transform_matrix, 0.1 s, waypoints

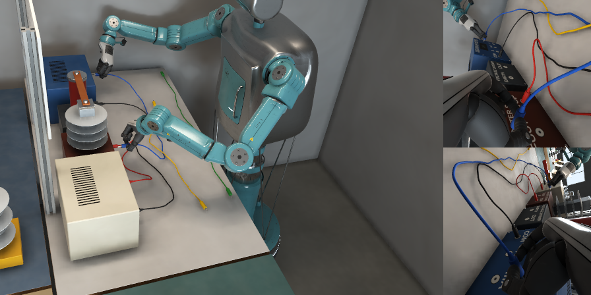R 555 -399 105, 48 0 -88, 1 100 0, 2, tips 18 34 106, 19 57 108, 7 44 65. L 563 94 106, 48 -1 -88, 2 100 0, 2, tips 18 -34 106, 19 -57 108, 7 -45 65. Base. Camera 883 1392 1158, -38 -70 -61, -92 38 13
right matrix: -0.879 0.013 0.476 0.555 0.012 1.000 -0.005 -0.399 -0.476 0.002 -0.879 0.105; gripper: 0.002; thumb: 0.018 0.034 0.106; index: 0.019 0.057 0.108; middle: 0.007 0.044 0.065
left matrix: -0.876 0.015 0.481 0.563 0.014 1.000 -0.007 0.094 -0.481 0.000 -0.877 0.106; gripper: 0.002; thumb: 0.018 -0.034 0.106; index: 0.019 -0.057 0.108; middle: 0.007 -0.045 0.065
base: 0.000 0.000 0.000

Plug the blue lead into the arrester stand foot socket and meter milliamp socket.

right matrix: -0.880 0.018 0.475 0.557 0.016 1.000 -0.009 -0.398 -0.475 0.000 -0.880 0.091; gripper: 0.000; thumb: 0.018 0.036 0.105; index: 0.020 0.052 0.106
left matrix: -0.876 0.011 0.482 0.565 0.010 1.000 -0.004 0.094 -0.482 0.001 -0.876 0.092; gripper: 0.000; thumb: 0.019 -0.037 0.104; index: 0.019 -0.053 0.106
